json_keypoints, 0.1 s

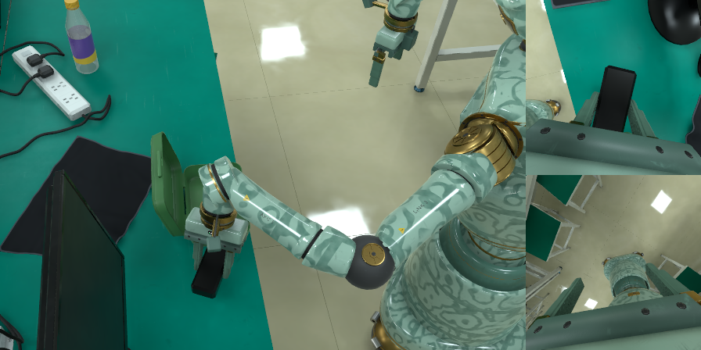R 409 48 232, 0 0 -100, 0 -100 0, 110. L 462 638 88, -10 29 -95, 95 32 0, 49. Camera 100 1071 1089, 32 -54 -78, -82 -57 5
{"right": {"points": [408.9, 48.3, 351.7, 408.5, 113.2, 231.7, 408.6, -16.8, 231.8]}, "left": {"points": [474.3, 602.9, 202.5, 495.1, 649.0, 88.3, 429.3, 626.9, 88.4]}}

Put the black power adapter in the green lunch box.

{"right": {"points": [409.2, 48.1, 351.5, 408.8, 113.1, 231.5, 409.0, -16.9, 231.5]}, "left": {"points": [498.2, 558.6, 207.2, 506.9, 603.6, 92.4, 454.2, 576.1, 93.0]}}
